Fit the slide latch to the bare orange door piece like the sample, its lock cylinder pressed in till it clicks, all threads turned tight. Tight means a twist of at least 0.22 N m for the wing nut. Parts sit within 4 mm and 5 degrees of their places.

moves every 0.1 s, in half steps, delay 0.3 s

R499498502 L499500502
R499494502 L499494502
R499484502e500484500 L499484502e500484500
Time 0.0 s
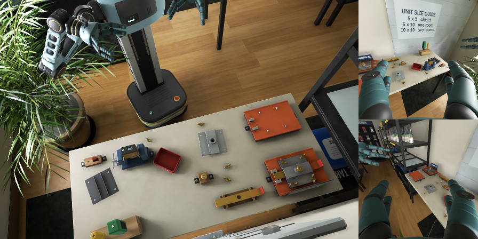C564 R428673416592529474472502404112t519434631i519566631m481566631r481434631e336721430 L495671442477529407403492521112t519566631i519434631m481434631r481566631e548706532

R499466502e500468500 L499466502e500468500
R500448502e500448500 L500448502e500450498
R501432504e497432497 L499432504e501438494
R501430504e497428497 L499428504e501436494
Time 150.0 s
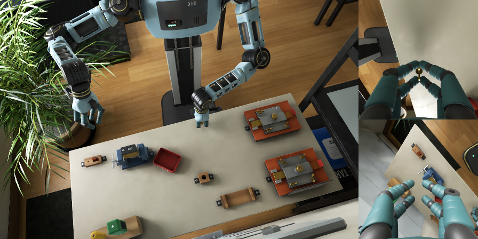C564 R403702347491594468549532581014t519485631i519515631m481515631r481485631e370675426 L508773378501600500507500400000t519508630i519495630m481495630r481510630e568716425

hold
hold
L522488507494500501500
L550478511488498503500
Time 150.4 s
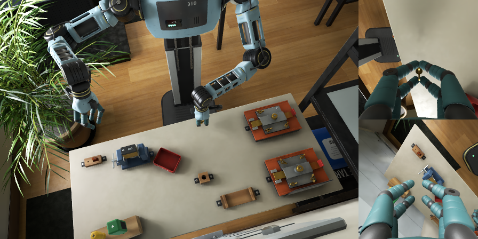C564 R403702347491594468549532581014t519485631i519515631m481515631r481485631e370675426 L508770378501600500507500400000t519508630i519495630m481495630r481510630e569715424

L586466519479496505500
L613458525473494506500
L632454529470494505500
L640454529472492502500
L646458528477492499500
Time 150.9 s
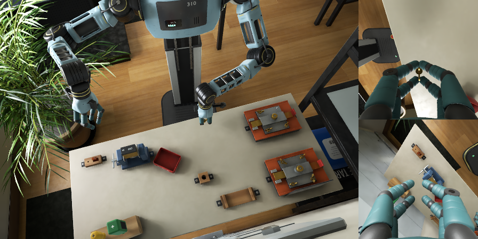C564 R403702347491594468549532581014t519485631i519515631m481515631r481485631e370675426 L511768378500600496507496400000t519508630i519495630m481495630r481510630e575715427

L648462527483492496500
L648470527490492492500
L648474527496492491500
L650480527502492491500
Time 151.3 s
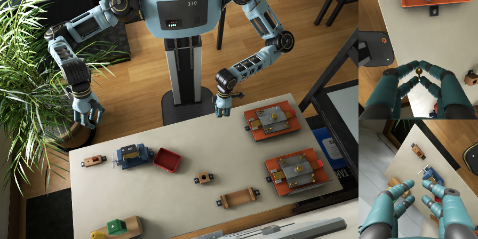C564 R403701347491594468549532581014t519485631i519515631m481515631r481485631e370675426 L531761382498598481511481402000t519508630i519495630m481495630r481510630e596708441

L650484527506492492500
L652492527511492493500
L652496527516490496500
L651504525523492501500
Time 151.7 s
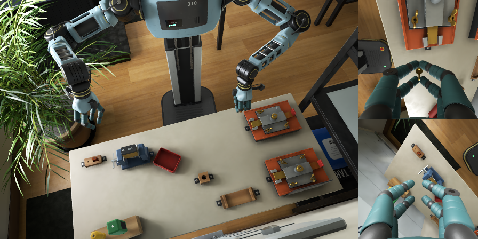C564 R403701347491594468549532581014t519485631i519515631m481515631r481485631e370675426 L557756386502597475515475404000t519508630i519495630m481495630r481510630e609695454

L649514523528492506500
L638528521528492508500
L619542520527492508500
L584548516
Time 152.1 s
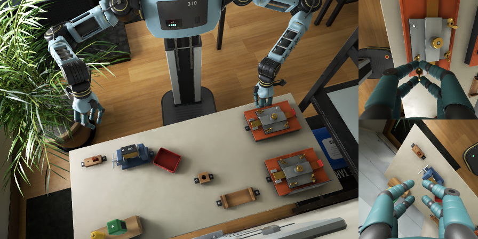C564 R403701347491594468549532581014t519485631i519515631m481515631r481485631e370675426 L580756390505598483519482403000t519508630i519495630m481495630r481510630e616681463

L547546510511498504500m500512494r500486494
L520534506
L505518503502500500500
hold
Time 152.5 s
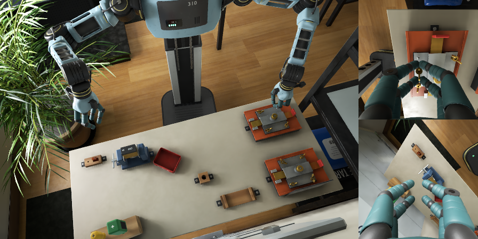C564 R403701347491594468549532581014t519485631i519515631m481515631r481485631e370675426 L600761393501600497523497403000t519508630i519495630m481495630r481510630e616678465

hold
hold
hold
hold
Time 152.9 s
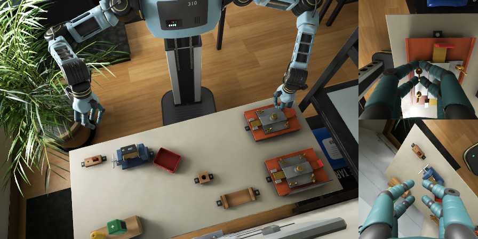C564 R403701347491594468549532581014t519485631i519515631m481515631r481485631e370675426 L602765394500600499523499403000t519508630i519495630m481495630r481510630e616681464

hold
L499498502
hold
L499498502
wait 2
L498502500
L498504500
L496508501502500500500
L499512502
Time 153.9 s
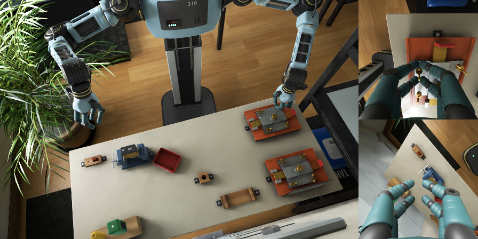C564 R403701347491594468549532581014t519485631i519515631m481515631r481485631e370675426 L602765394500600499523499403000t519508630i519495630m481495630r481510630e616681464

L499514502
L500514502
L499512502
hold
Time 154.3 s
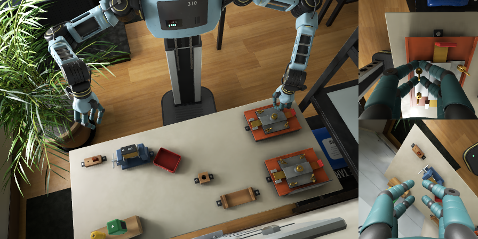C564 R403701347491594468549532581014t519485631i519515631m481515631r481485631e370675426 L602767394501600500523500403000t519508630i519495630m481495630r481510630e616682463

Li500511495r500485493
Li500512494m500513493r500486493
hold
hold
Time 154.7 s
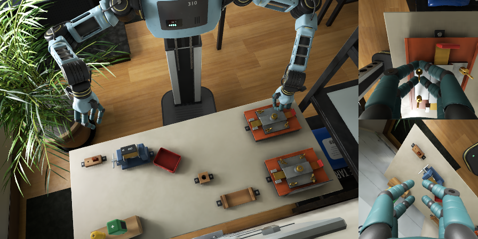C564 R403701347491594468549532581014t519485631i519515631m481515631r481485631e370675426 L602768394501600500523500403000t519506629i519497629m481495630r481509630e615683463

L498500500500522500500
L498500500500544500500
L500502500500564500500
L500502500500576500500
L500502500500598500500
L500500500500622500500
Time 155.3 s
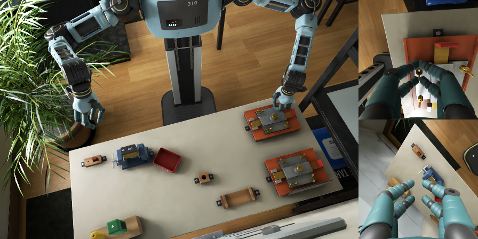C564 R403701347491594468549532581014t519485631i519515631m481515631r481485631e370675426 L602769394500600500515500401000t519506629i519497630m481495630r481509630e615683463

L498500499500640500500
L498500499500650500500
L498502499500652500500
L496502501500654500500
